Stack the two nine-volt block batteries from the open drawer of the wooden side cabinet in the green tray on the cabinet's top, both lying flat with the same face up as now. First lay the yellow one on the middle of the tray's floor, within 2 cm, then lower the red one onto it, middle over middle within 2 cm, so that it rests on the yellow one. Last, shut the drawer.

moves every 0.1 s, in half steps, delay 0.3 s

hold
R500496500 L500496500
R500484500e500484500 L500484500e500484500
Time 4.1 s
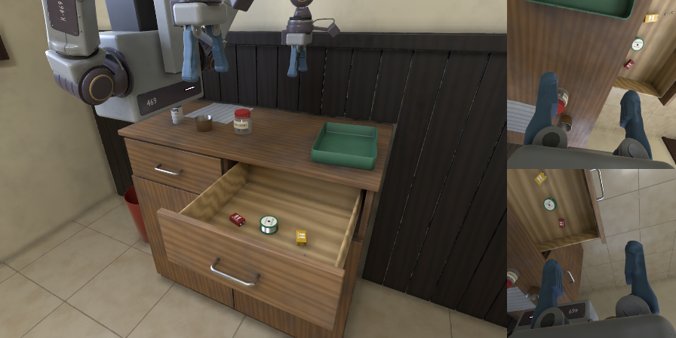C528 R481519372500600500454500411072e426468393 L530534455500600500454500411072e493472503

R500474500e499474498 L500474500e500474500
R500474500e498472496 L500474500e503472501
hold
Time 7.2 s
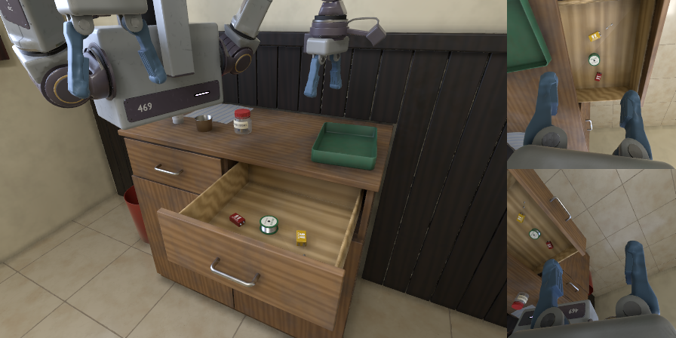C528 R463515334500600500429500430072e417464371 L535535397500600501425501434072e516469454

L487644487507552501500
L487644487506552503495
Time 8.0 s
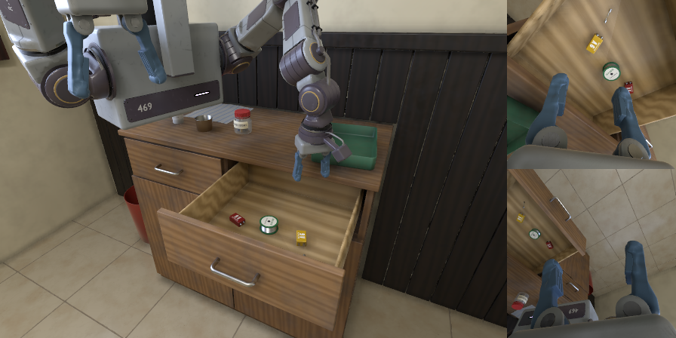C528 R463515334500600500429500430072e417464371 L531580393501600510402502482051e524489434

L499594504501520501500
L500570506500514500497
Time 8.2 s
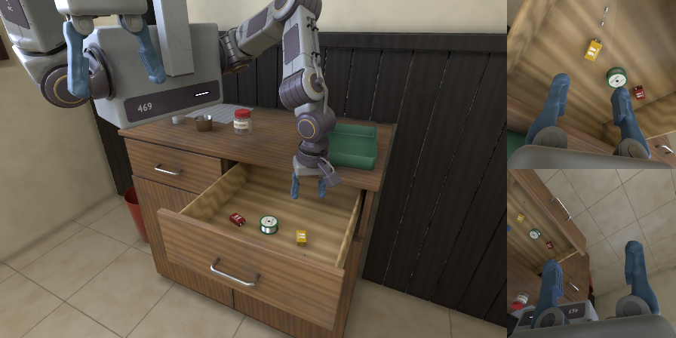C528 R463515334500600500429500430072e417464371 L530592392501599512400502495049e524497428

L501540504
hold
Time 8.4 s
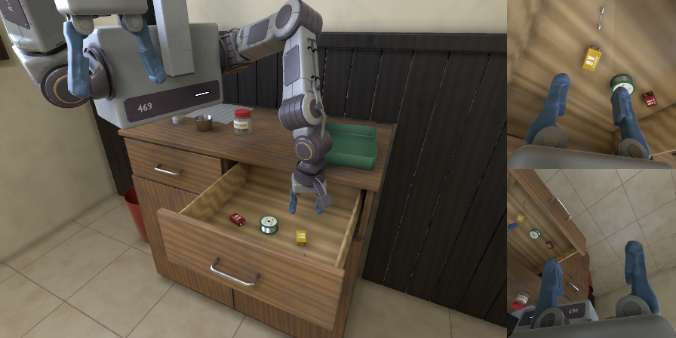C528 R463515334500600500429500430072e417464371 L530606393501599514400500507049e524505425

hold
hold
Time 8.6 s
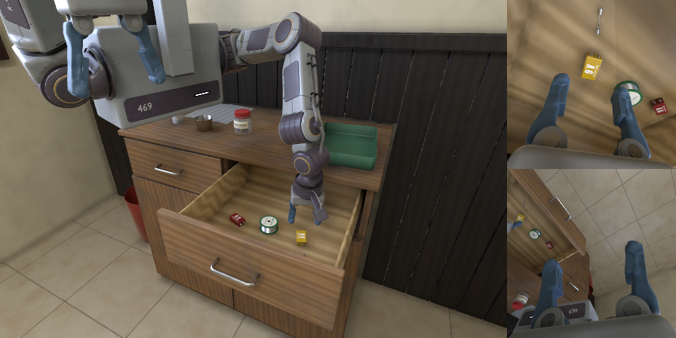C528 R463515334500600500429500430072e417464371 L530613393501599514401500512049e524511423

hold
hold
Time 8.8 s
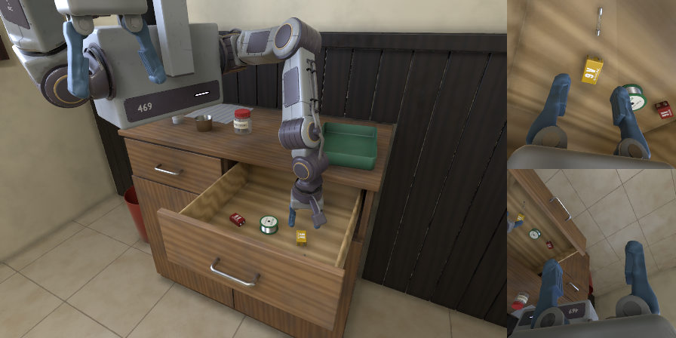C528 R463515334500600500429500430072e417464371 L530615393502599514401500513047e524513423

L499526507500498500500
L499552516
L499570521501496501500
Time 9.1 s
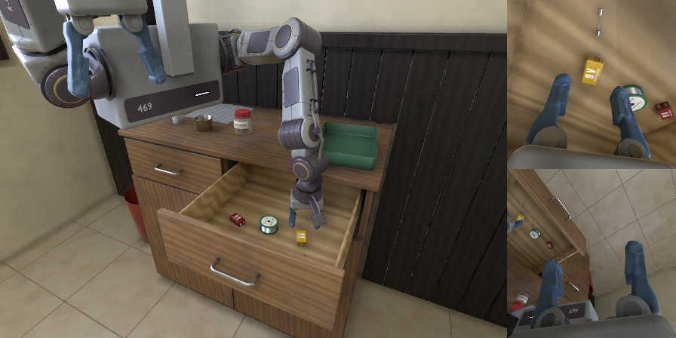C528 R463515334500600500429500430072e417464371 L530616393502599513401500513046e524512423

L500568523
L501556518
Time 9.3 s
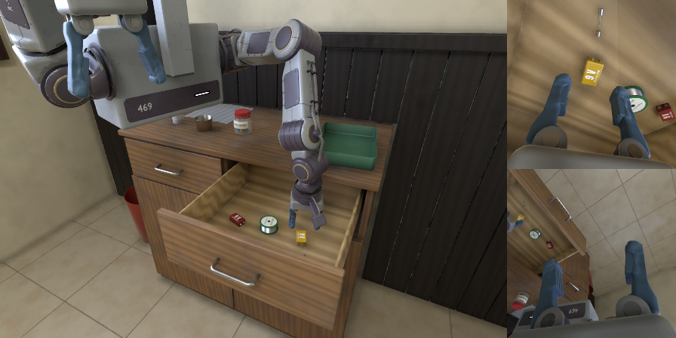C528 R463515334500600500429500430072e417464371 L530618394502599514401500513046e524513423

L501542513
L501526507
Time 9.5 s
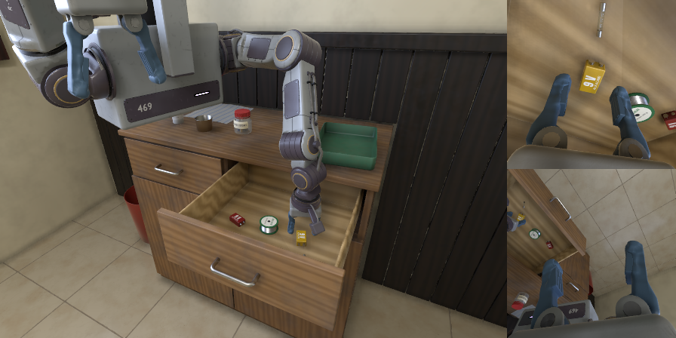C528 R463515334500600500429500430072e417464371 L530623395501599514401500512046e524518422

hold
hold
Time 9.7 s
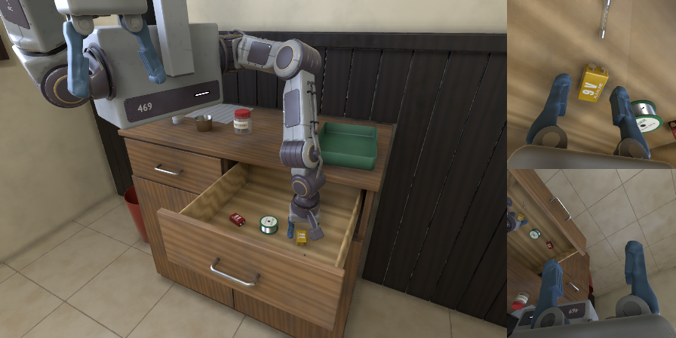C528 R463515334500600500429500430072e417464371 L530629397501599514401499511046e524523422

L500500500499500499460
L500498500499500499460
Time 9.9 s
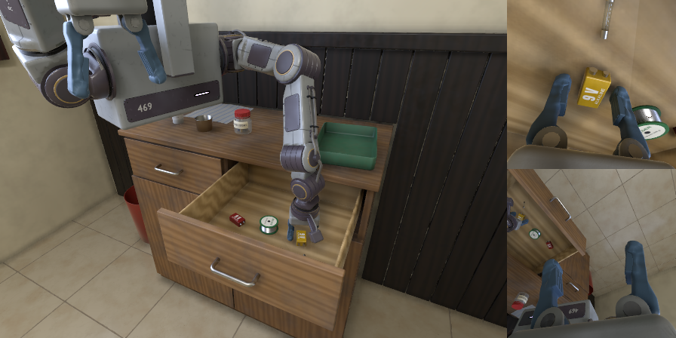C528 R463515334500600500429500430072e417464371 L530631398501599514401499511046e524525422

L500498500500500500460
L500500500500500500460
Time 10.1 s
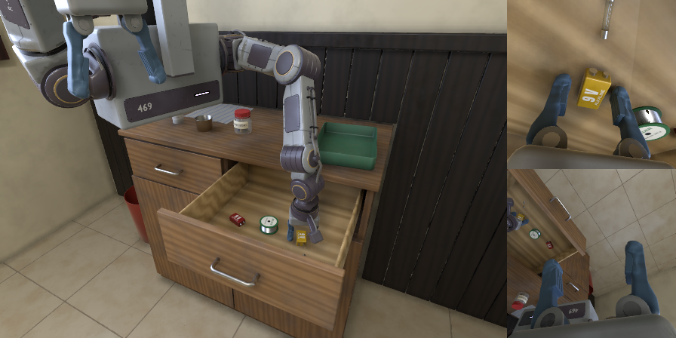C528 R463515334500600500429500430072e417464371 L530632398501599514401499511046e524525422

L500500500500500500465
hold
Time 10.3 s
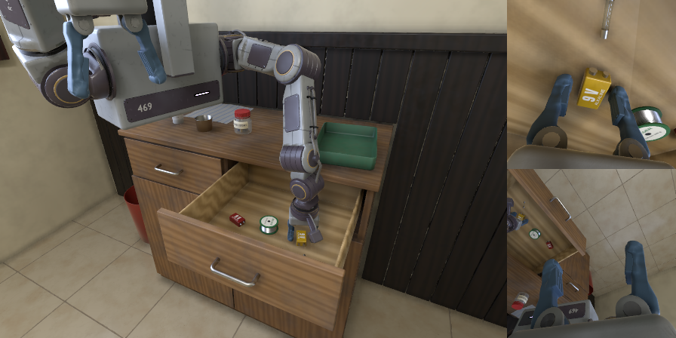C528 R463515334500600500429500430072e417464371 L530631398502599514401500511039e524525422

hold
hold
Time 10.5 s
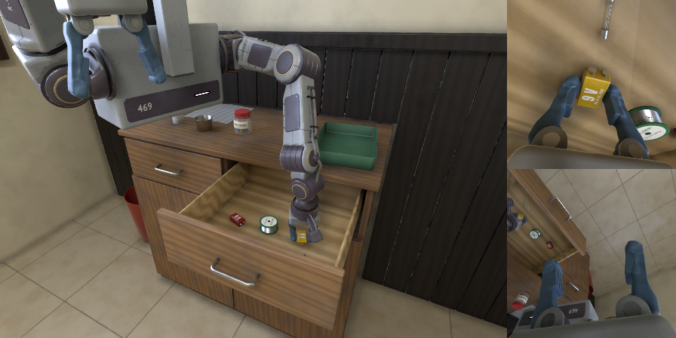C528 R463515334500600500429500430072e417464371 L530631398501599514401500511026e524525422

hold
hold
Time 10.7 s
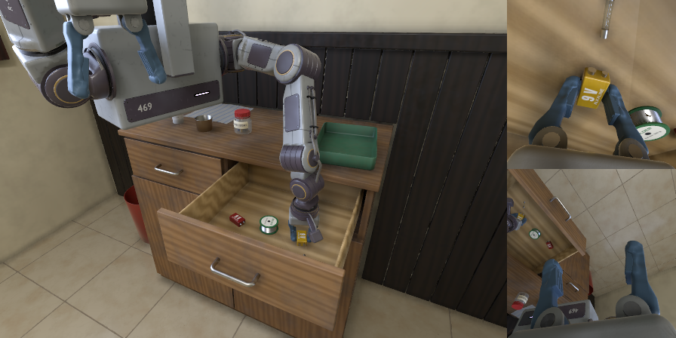C528 R463515334500600500429500430072e417464371 L530631398502599514401500511025e524525422

hold
hold
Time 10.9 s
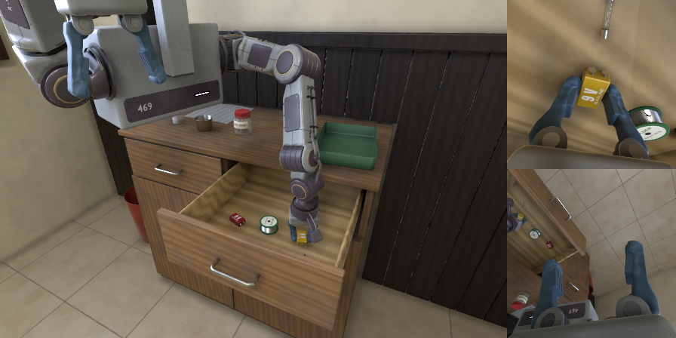C528 R463515334500600500429500430072e417464371 L530631398502599514401500511025e524525422

L500482494
L499460487
L499434479
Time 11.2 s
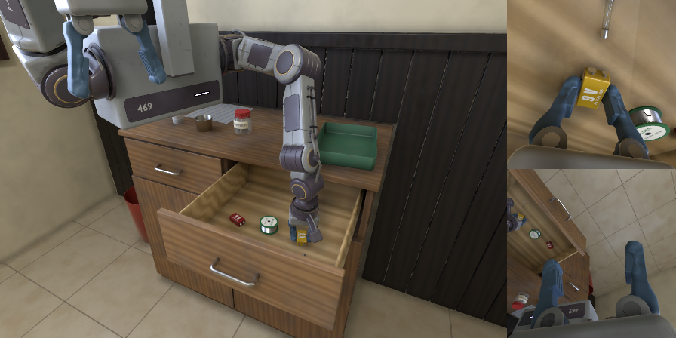C528 R463515334500600500429500430072e417464371 L530631398502599514401500511025e524525422

L499414473
L501392476
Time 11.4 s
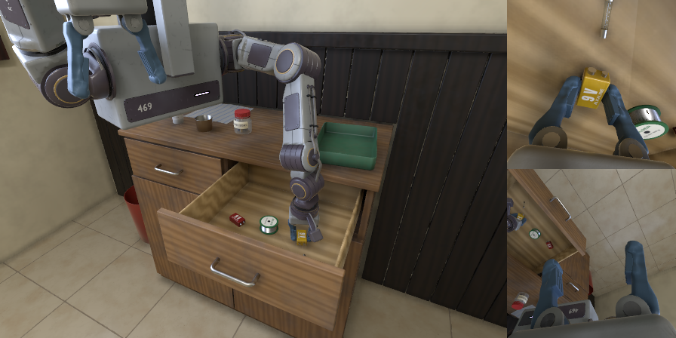C528 R463515334500600500429500430072e417464371 L530631398502599514401500511025e524524422

L504376484
L513362496501498501500e502396535
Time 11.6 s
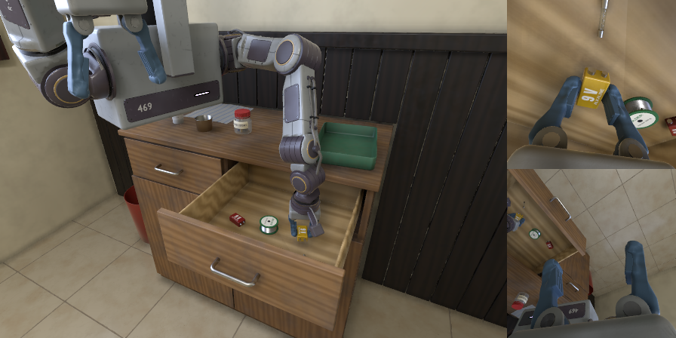C528 R463515334500600500429500430072e417464371 L529624396502599513401500511025e524520422

L518356507e502396547
L528358525501494501500e504400561
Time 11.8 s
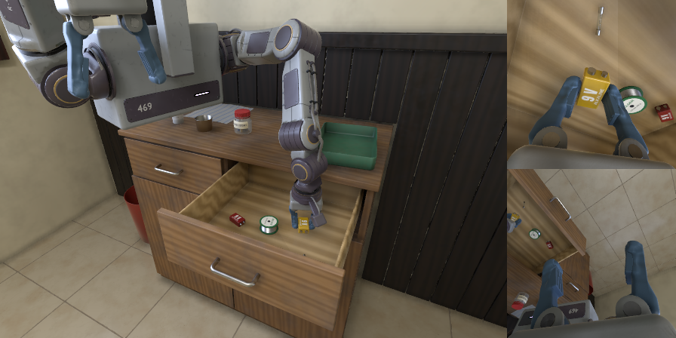C528 R463515334500600500429500430072e417464371 L530614394502599513401500511025e524513423

L538368547503490500500e506406574
L553390575503486500500
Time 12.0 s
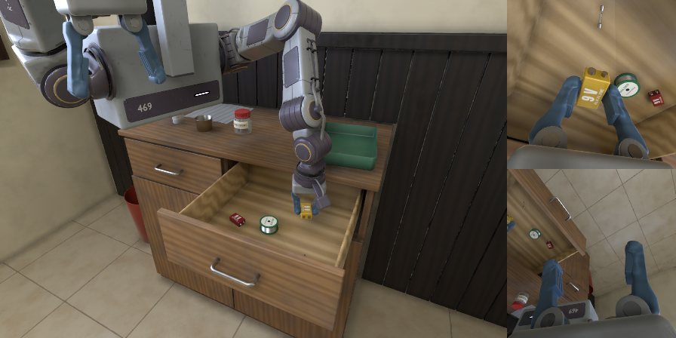C528 R463515334500600500429500430072e417464370 L531602393502599513401500511025e524504425

L564412597501482501500
L572438614501480501500
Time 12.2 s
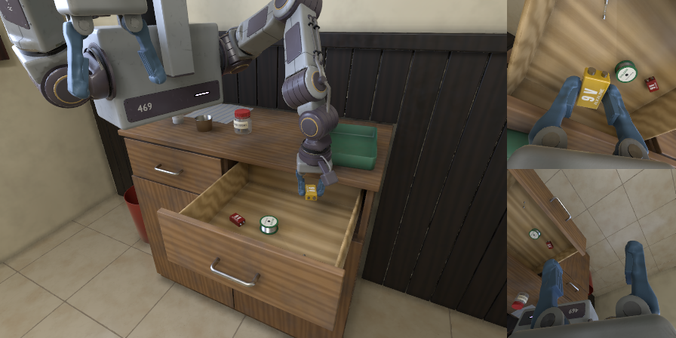C528 R463515334500600500429500430072e417464370 L532592394502599513401500510025e524494430

L575456623501478501500
L577468627503478500500
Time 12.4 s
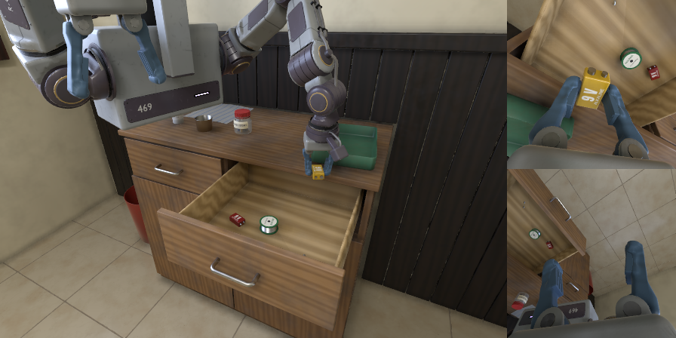C528 R463515334500600500429500430072e417464371 L538579402501599513400501505025e525486438

L578474628503478500500
L578480628503478500500
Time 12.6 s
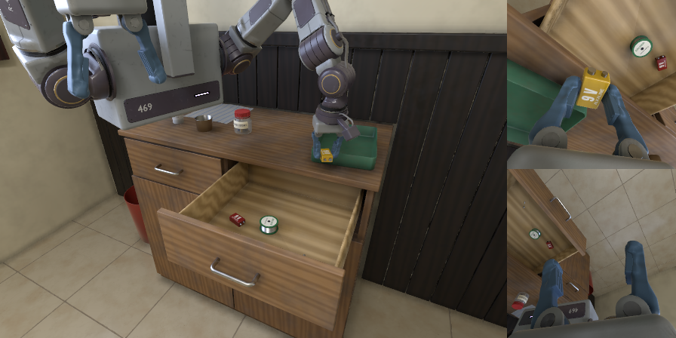C528 R463515334500600500429500430072e417464371 L544574412500599513400500499025e527481447

L577490624501478501500
L570512614501480499500e523512565
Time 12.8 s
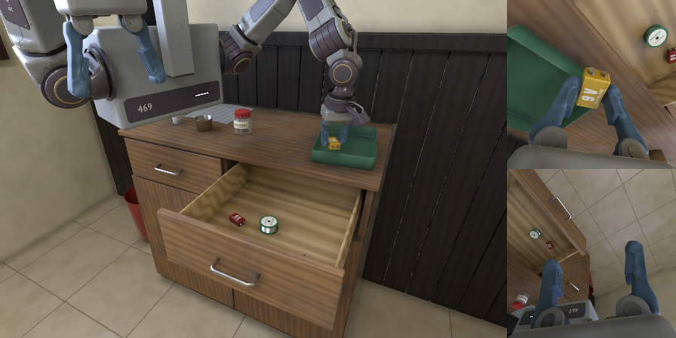C528 R463515334500600500429500430072e417464371 L551571423499599513400500492025e529478456

L561532600501482499500
L547546575501488499500
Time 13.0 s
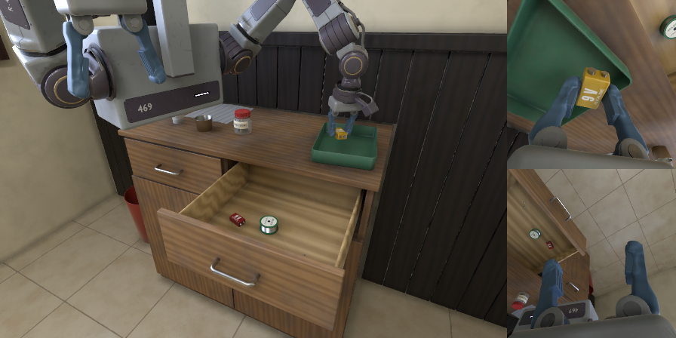C528 R463515334500600500429500430072e417464371 L556570432498599513401500487025e531477464

L531546551501492499500
L517532528
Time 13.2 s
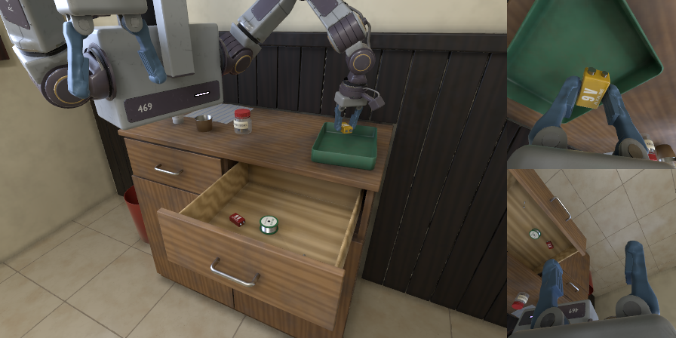C528 R463515334500600500429500430072e417464371 L564571444497599513402500480025e532478470

hold
hold
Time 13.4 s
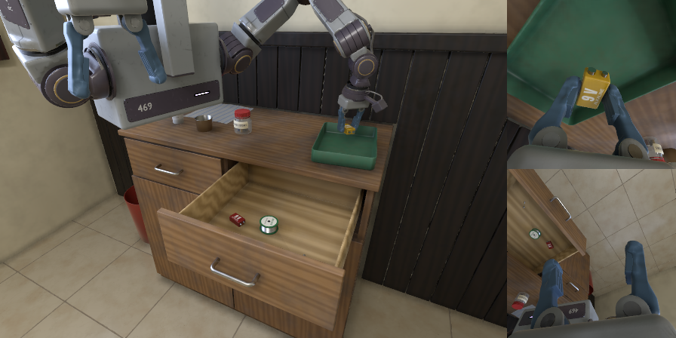C528 R463515334500600500429500430072e417464370 L567574449496599513403499477025e535480473

hold
hold
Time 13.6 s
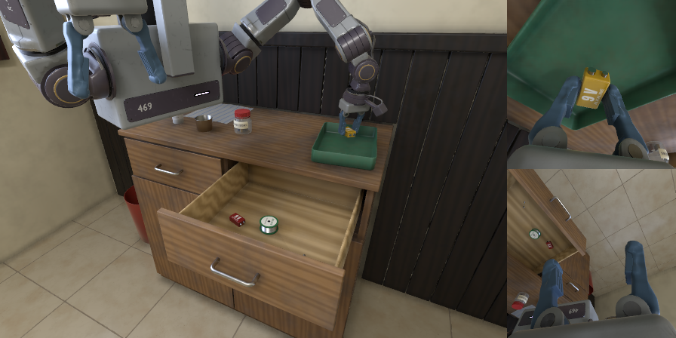C528 R463515334500600500429500430072e417464370 L569578453497599513403500475025e537482474

L501520499
L501538499
L500548497
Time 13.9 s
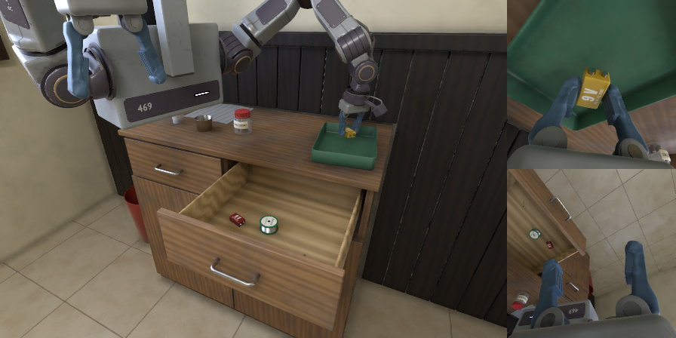C528 R463515334500600500429500430072e417464370 L569578453497599514403500475025e537482474

L499544499500500500500
L499536499
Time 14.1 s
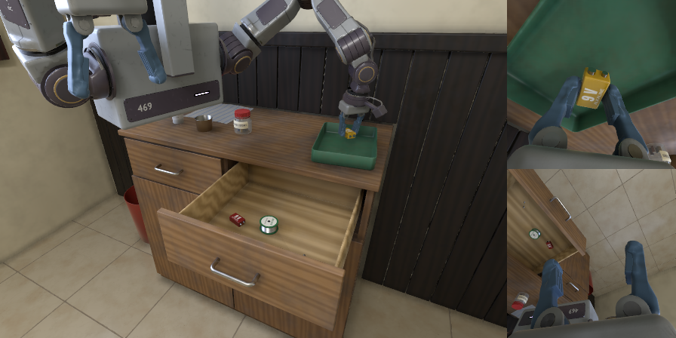C528 R463515334500600500429500430072e417464370 L570579453497599514403500475025e537483474

L500526500
L500514500
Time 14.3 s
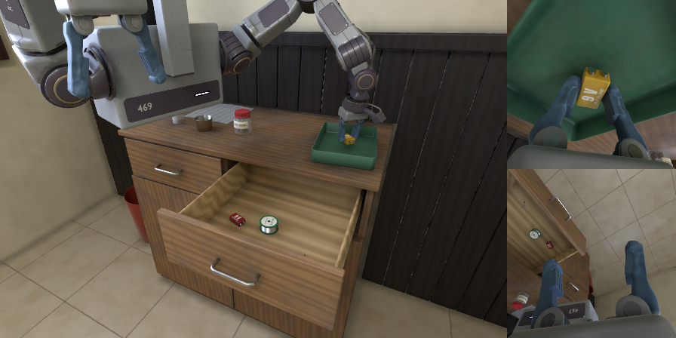C528 R463515334500600500429500430072e417464370 L570584452497599514403500475025e539485473

L500506500500500500510
hold
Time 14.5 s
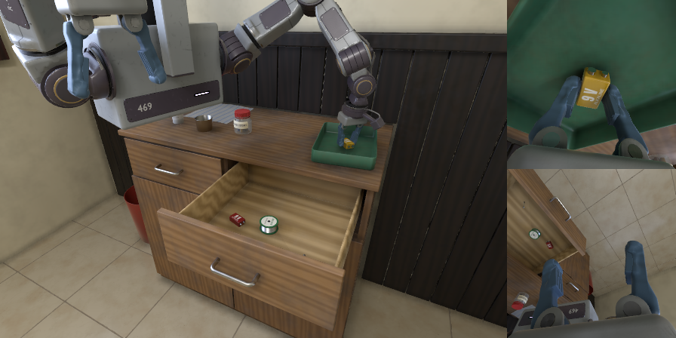C528 R463515334500600500429500430072e417464370 L569587452496599514403500475025e540487472

hold
hold
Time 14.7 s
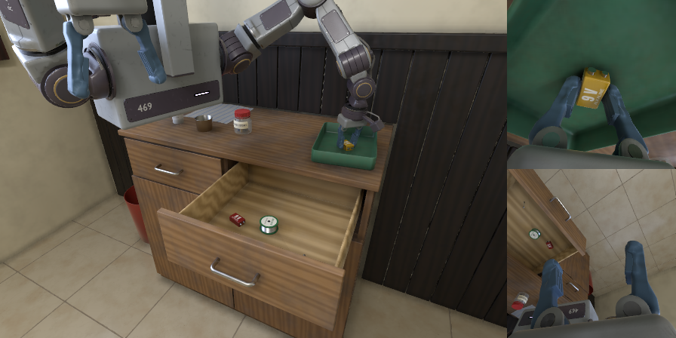C528 R463515334500600500429500430072e417464370 L570588452497599514403500475025e541488472

hold
hold
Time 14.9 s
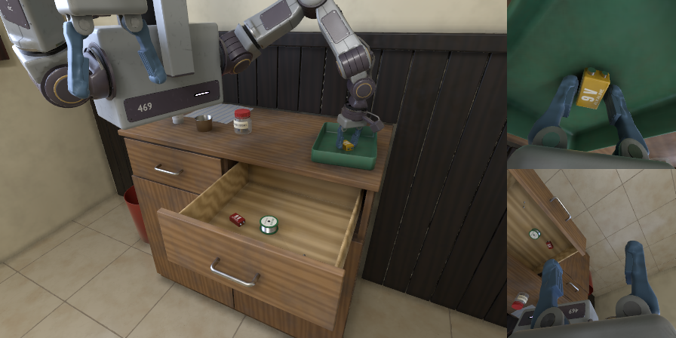C528 R463515334500600500429500430072e417464370 L569588452497599514403500475034e541489471

L500472500500500500510
L496442499500500500511
L475414486500496500500
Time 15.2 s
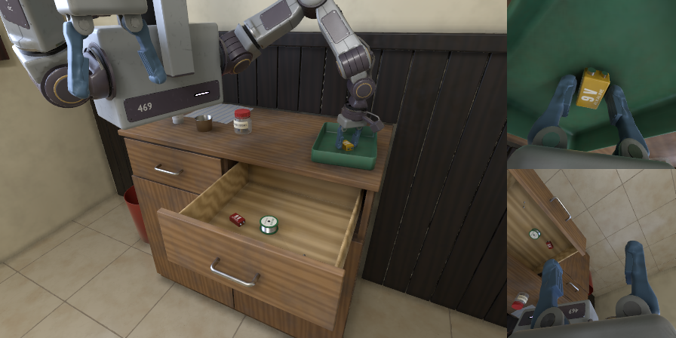C528 R463515334500600500429500430072e417464370 L569588452497599514403500475035e541489471

L445408470501490501500
L411428448504482504500e462454504
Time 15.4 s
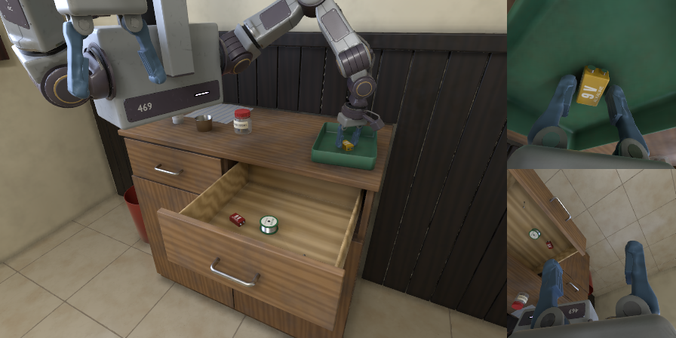C528 R463515334500600500429500430072e417464370 L569587452496599514403500475035e541488472

L387456430506476506500
L374480417506472506500
